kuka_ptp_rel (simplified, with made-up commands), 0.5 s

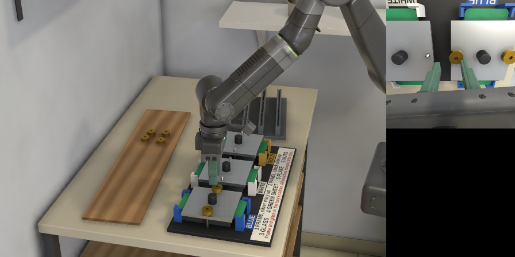R joints -36 46 85 0 50 23, 516 251 91, 0 0 -100, -21 98 0, 34. Torso joints 469. Base. Camera 17 1526 948, 35 -81 -47, -92 -39 -2

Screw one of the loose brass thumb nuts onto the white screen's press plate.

PTP_REL {A1 10.80, A2 4.41, A3 -8.87, A4 -0.24, A5 4.21, A6 -22.82}
GRIP(42.2)
